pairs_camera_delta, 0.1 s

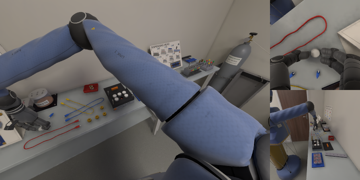R -571 230 598, -1 75 66, -100 -7 7, 30, tips 0 -27 158, 15 25 160, -15 26 160. Base. Camera 591, 0 -75 -66

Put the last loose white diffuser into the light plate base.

position x=+0 y=+4 z=+3 rotation rx=+0.0 ry=+0.0 rz=+0.1 grip=+1 thumb thumb_x=+0 thumb_y=+0 thumb_z=+0 index index_x=+0 index_y=+0 index_z=+0 middle middle_x=+0 middle_y=+0 middle_z=+0 | base forward=+0 left=+0 turn_left=+0.0
